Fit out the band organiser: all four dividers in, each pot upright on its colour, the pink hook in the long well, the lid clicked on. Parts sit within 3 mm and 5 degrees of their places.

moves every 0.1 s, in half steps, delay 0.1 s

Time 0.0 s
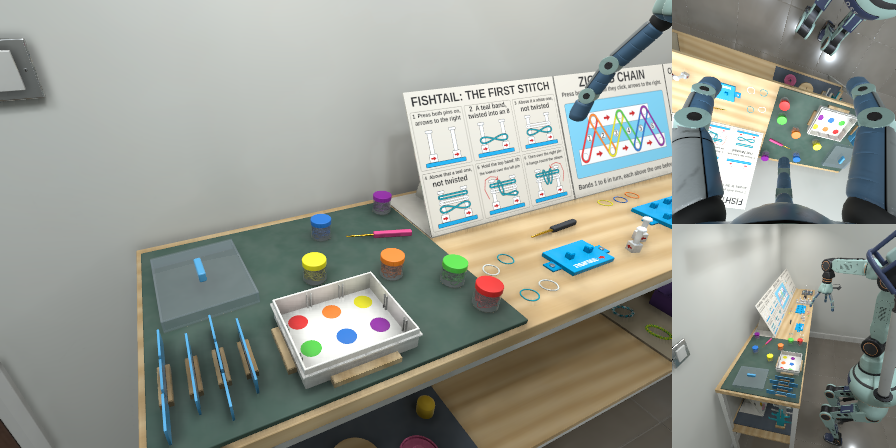C530 R581529347500600499402500479142t500418647i571541647m429541647e561465262

hold
B504498504
B515491516
B529484530
B540478541
B546475547
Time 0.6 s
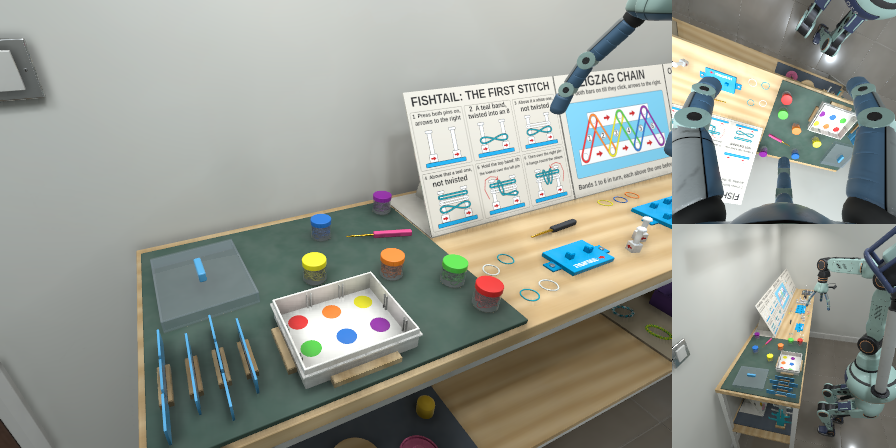C530 R579529356500600500404500473142t500418647i571541647m429541647e563465268

B546475548
B540478542
B530483532
B516491518
hold
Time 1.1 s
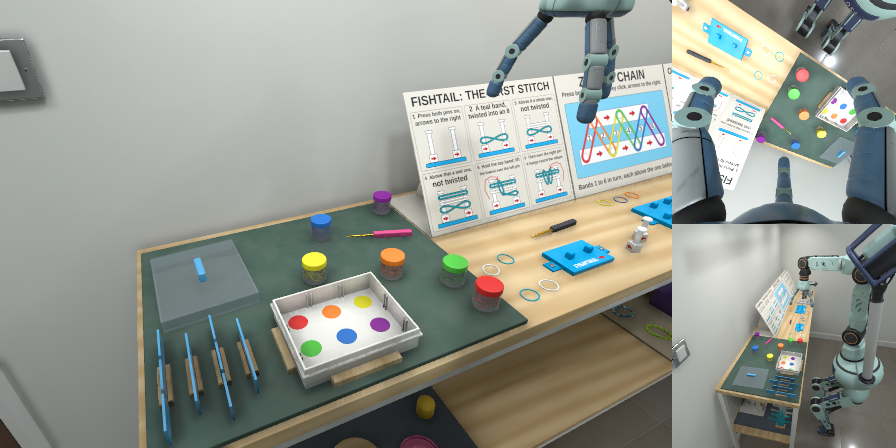C530 R570529382500600499409499459142t500418647i571541647m429541647e568465293

hold
hold
hold
hold
hold
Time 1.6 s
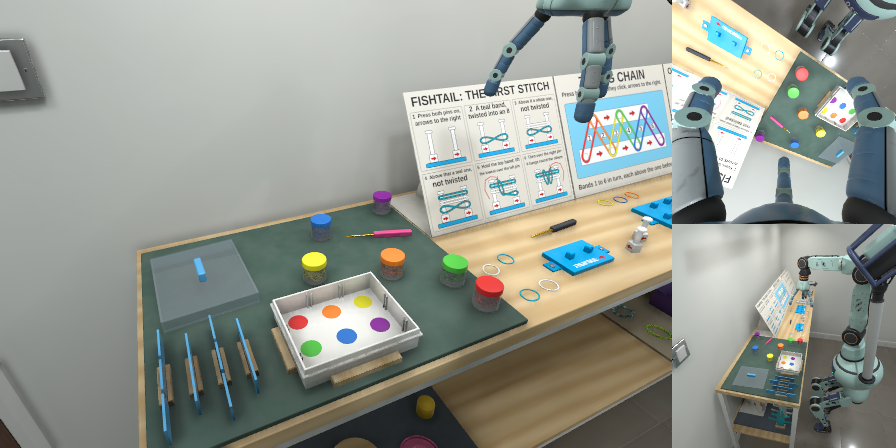C530 R570529381500600499409500459142t500418647i571541647m429541647e568465294

hold
R485508495t500512500i490494500m510494500
R467518487
R439532476t500510499i491495499m509495499
R416546468t500506499i491495499m509495499
R402554461t500506500i490495500m510495500
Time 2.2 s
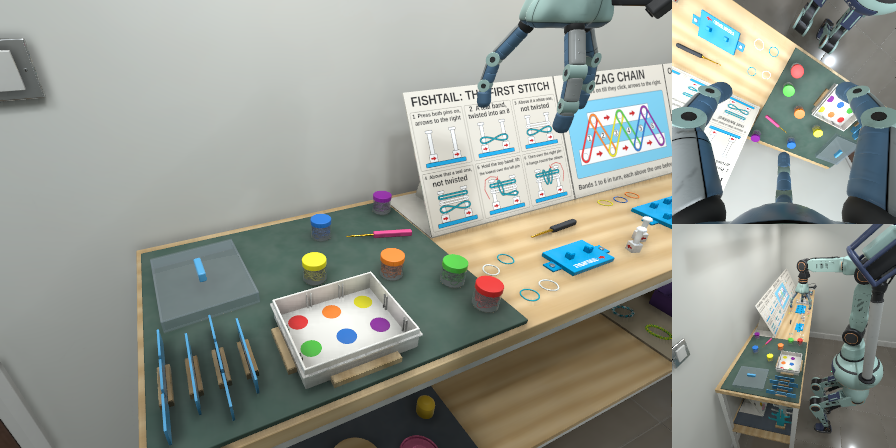C530 R560534377500600499409500459121t500431647i559534647m441534647e570464290

R395558459t500506500i490494500m510494500
R394558458t500506500i489494500m511494500
R395558459t500507500i490494500m510494500
R393558461t500508500i490494500m510494500
R392558459t500509500i490494500m510494500
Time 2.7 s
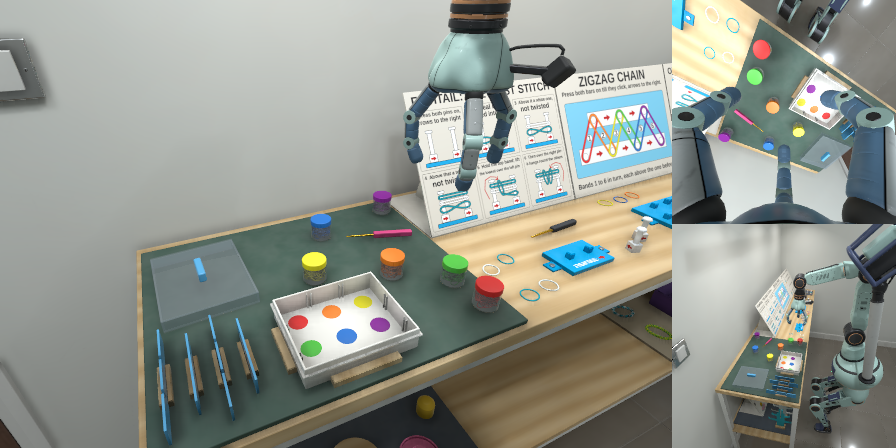C530 R531550366501600500409501458090t500441647i544525647m456525647e574465294

R393558461t500509500i490494500m510494500
R392558459t500509500i490494500m510494500
R392558459t500511500i490494500m510494500
R392558459t500512500i489494500m511494500
R392558459t500512500i489494500m511494500
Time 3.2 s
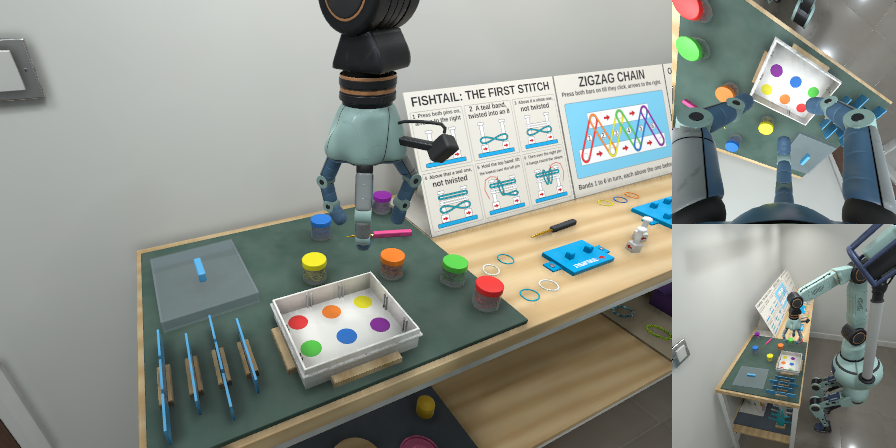C530 R505564356502600500409501458060t500455647i530517647m470517647e566467304

R392558459t500512500i489494500m511494500
R393558461t500512500i495497500m505497500
R393556461t500512500i495497500m505497500
R398554462t500509500i499499500m501499500
R409554466t500506497i488493495m512493495
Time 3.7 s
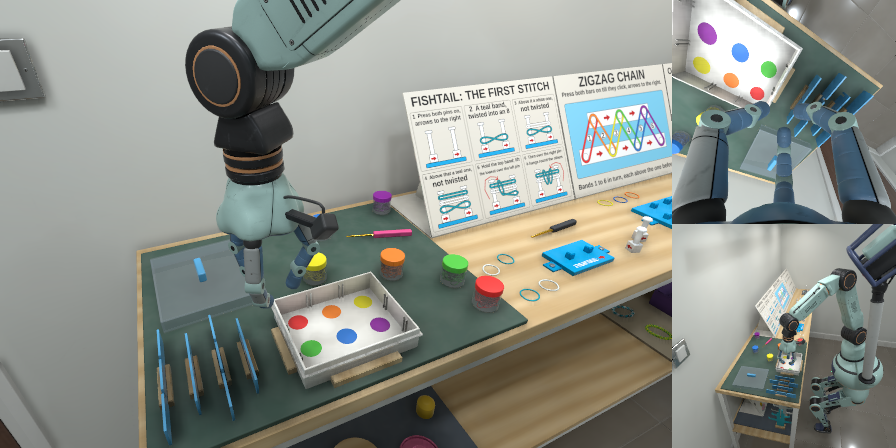C530 R473581343502600500409501458026t500476647i517510647m483510647e540476315

R431552476t500504500i499499500m501499500
R457546484t500508497i490494495m510494495
R481538493t500501502i504502502m496502502
R494528500
R500514503
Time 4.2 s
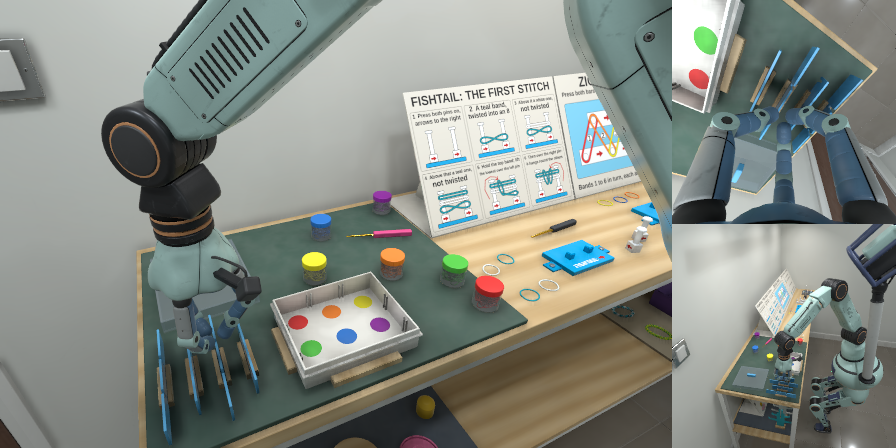C530 R460593338501600500409501458009t500484645i510505644m490506644e530482316

R500504500i503502501m497502501
R500502500501500502500
R500500500
hold
hold
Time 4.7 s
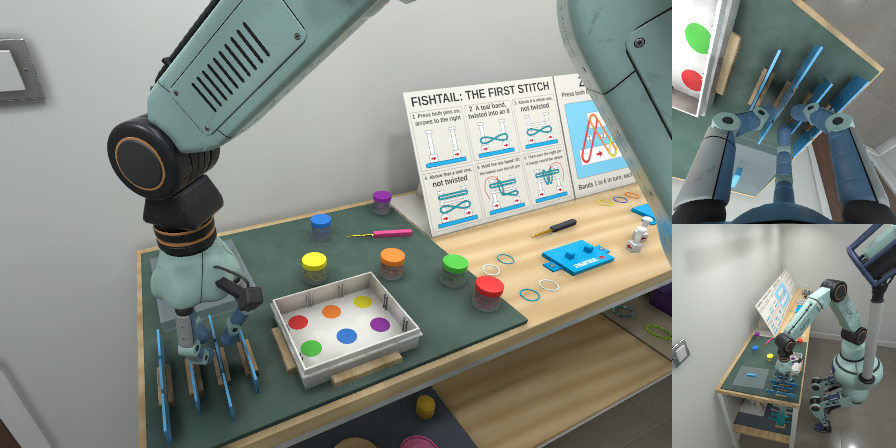C530 R460595338500600500409500458021t500482647i516509647m484509647e529483316

hold
R502514499
R504526499
R504530499
R503524497
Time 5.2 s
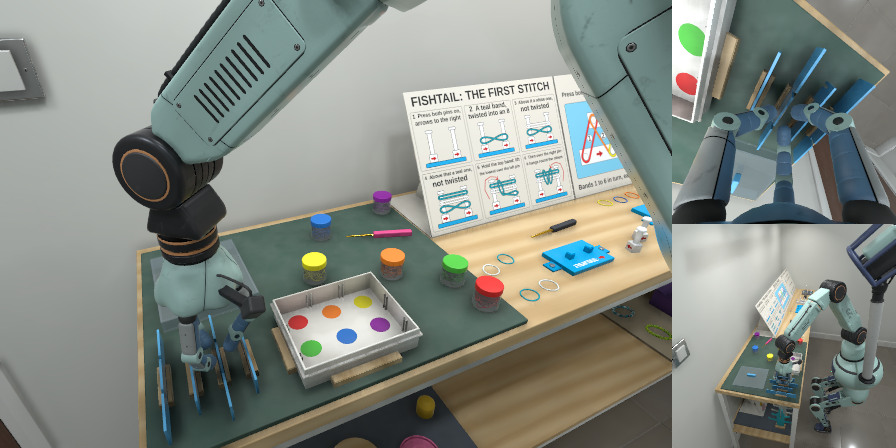C530 R460598338500600500409500458021t500482647i516509647m484509647e528483317

R500514500
R500504500
hold
hold
Rt500506500i495497500m505497500
hold
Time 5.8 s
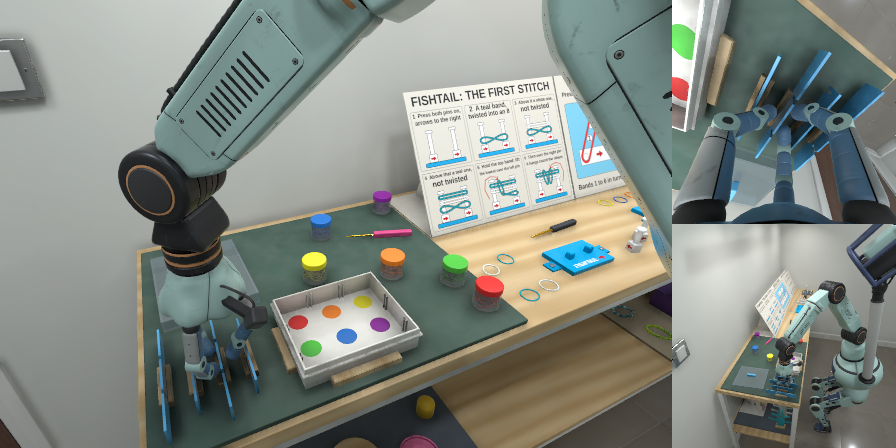C530 R460601337500600500409500458020t500482647i516509647m484509647e527485317

Rt500506500i495497500m505497500
Rt500506500i495497500m505497500
Rt500506500i495497500m505497500
Rt500501499i497498499m505497499
Ri500499499m506496499
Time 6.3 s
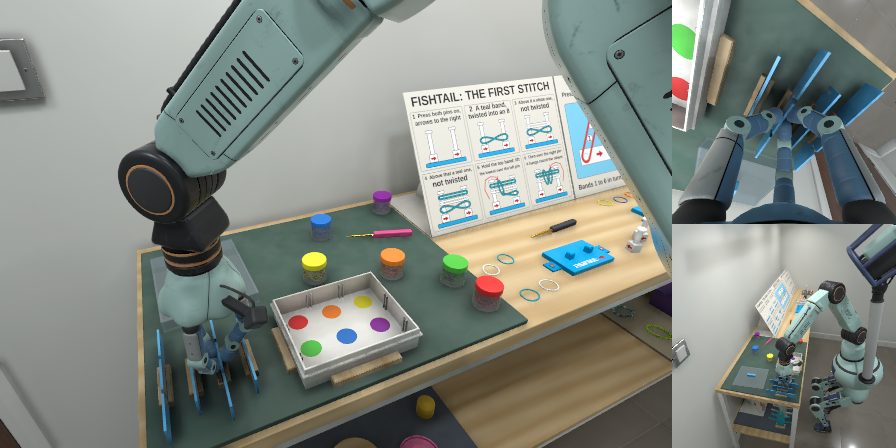C530 R460601337500600500409500458005t500490648i509506648m491506648e527484317

Rt500508496i493495496m507495496
Rt500514494i487492492m512493492
Rt500517492i483490489m515490488
hold
hold
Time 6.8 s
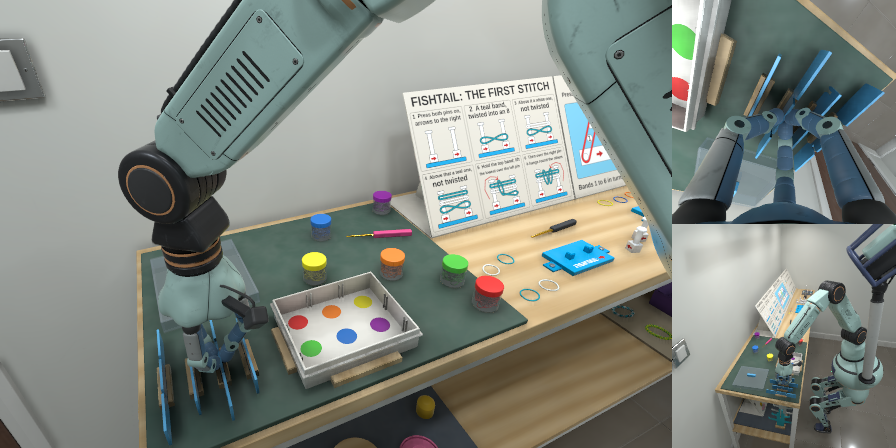C530 R460601337500600500409500458000t500491647i506505646m495505646e527485317

R500484500
R500468500
R500452500
R504444502500506500500
R519450510499522498500
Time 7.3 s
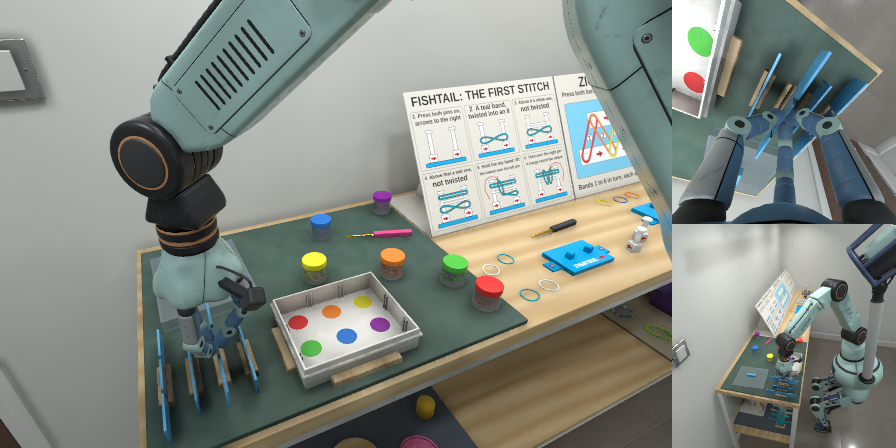C530 R460593338500600500409500459000t500491647i506505646m495505646e530482316

R538462519499542498500
R556478531497562497500
R569490536499578496500
R573498537500582494500
R573500537500582494500
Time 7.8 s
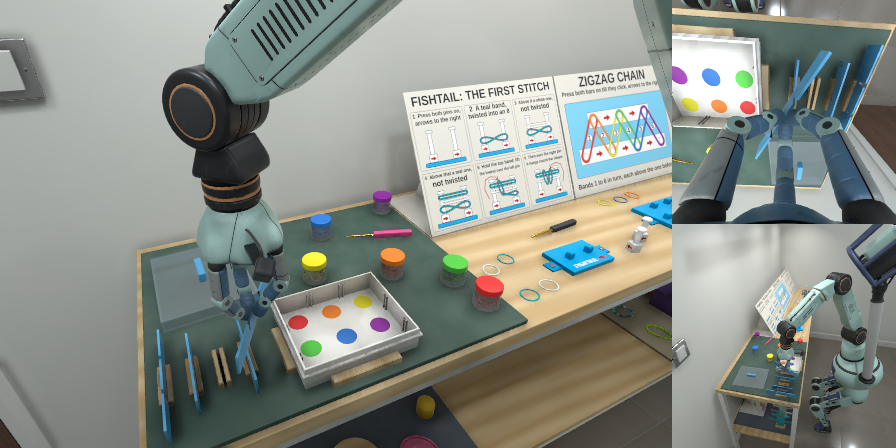C530 R474586345502600499401502512000t500491647i506505646m495505646e540477316

R571498539502582496500
R570498537502582496500
R567500534503578495500
R560500532503570495500
R549506526502556496500
